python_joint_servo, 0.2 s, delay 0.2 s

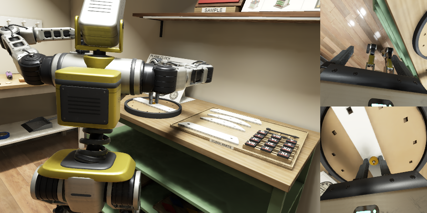R joints 90 41 -89 93 -90 91 -165, 481 -187 43, 0 0 -100, -60 80 0, 30. L joints 114 47 -91 117 -68 97 -109, 360 162 171, 0 0 -100, 0 -100 0, 110. Torso joints 345. Base. Camera -744 -204 388, 96 -2 -29, 1 -100 8
right.servo_j([1.567, 0.716, -1.556, 1.624, -1.570, 1.582, -2.876])
right.gripper.move(0.030)
left.servo_j([1.985, 0.818, -1.587, 2.036, -1.188, 1.696, -1.900])
left.gripper.move(0.110)
torso.move(0.345)
base.move(0.000, 0.000, 0.000)

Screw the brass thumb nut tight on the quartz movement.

right.gripper.move(0.020)
